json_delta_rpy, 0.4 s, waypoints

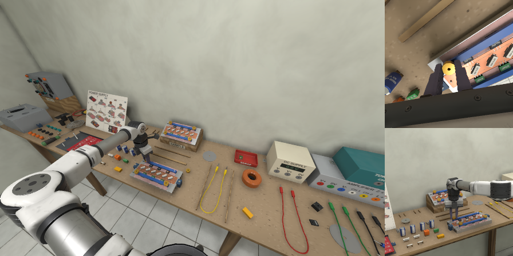R 795 108 57, 0 0 -100, -84 -54 0, 22. Base. Camera 255 -22 637, 78 -21 -59, -25 -97 0

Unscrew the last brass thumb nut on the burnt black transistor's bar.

{"arm": {"position": {"x": -0.9, "y": 0.3, "z": 0.0}, "rotation": {"roll": -0.1, "pitch": 0.2, "yaw": 53.5}, "grip": 0.00}, "base": {"forward": -0.1, "left": 0.1, "turn_left": 0.0}}
